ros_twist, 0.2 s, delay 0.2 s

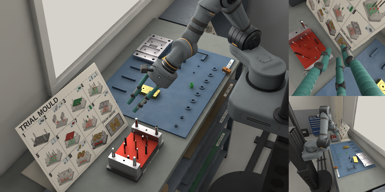R 471 314 152, 46 44 -77, 87 -8 48, 33. Base. Camera -127 1411 1331, 34 -66 -67, -89 -45 -1

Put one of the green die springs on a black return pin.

twist: {linear: {x: 0.031, y: -0.089, z: -0.005}, angular: {x: -0.12, y: 0.22, z: 0.14}}
gripper: {position: 0.033}
cmd_vel: {linear: {x: 0.000, y: 0.000}, angular: {z: 0.00}}
